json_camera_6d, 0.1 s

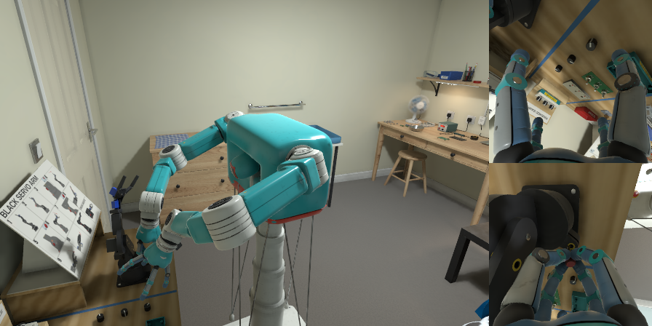R -349 330 1034, -17 93 32, 87 30 -40, 8, tips 0 -9 122, 9 0 123, 0 12 122, -12 0 122. L -309 354 886, -55 82 16, 79 44 43, 126, tips 0 73 123, 73 0 123, 0 -73 123, -73 0 123. Base. Camera 1595, 0 -93 -38
{"right": {"position": [-0.349, 0.330, 1.034], "rotation": [0.466, -0.209, 0.860, 0.867, 0.299, -0.398], "gripper": 0.008, "thumb": [0.000, -0.009, 0.122], "index": [0.009, 0.000, 0.123], "middle": [0.000, 0.012, 0.122], "ring": [-0.012, 0.000, 0.122]}, "left": {"position": [-0.309, 0.354, 0.886], "rotation": [-0.285, -0.357, 0.889, 0.787, 0.442, 0.430], "gripper": 0.126, "thumb": [0.000, 0.073, 0.123], "index": [0.073, 0.000, 0.123], "middle": [0.000, -0.073, 0.123], "ring": [-0.073, 0.000, 0.123]}, "base": [0.000, 0.000, 0.000]}

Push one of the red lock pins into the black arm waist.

{"right": {"position": [-0.349, 0.333, 1.035], "rotation": [0.466, -0.211, 0.859, 0.868, 0.297, -0.398], "gripper": 0.000, "thumb": [-0.001, -0.002, 0.118], "index": [-0.004, 0.006, 0.116], "middle": [-0.005, -0.008, 0.110], "ring": [0.008, 0.005, 0.110]}, "left": {"position": [-0.310, 0.355, 0.885], "rotation": [-0.285, -0.357, 0.889, 0.788, 0.441, 0.430], "gripper": 0.126, "thumb": [0.000, 0.073, 0.123], "index": [0.073, 0.000, 0.124], "middle": [0.000, -0.073, 0.123], "ring": [-0.073, 0.000, 0.123]}, "base": [0.000, 0.000, 0.000]}
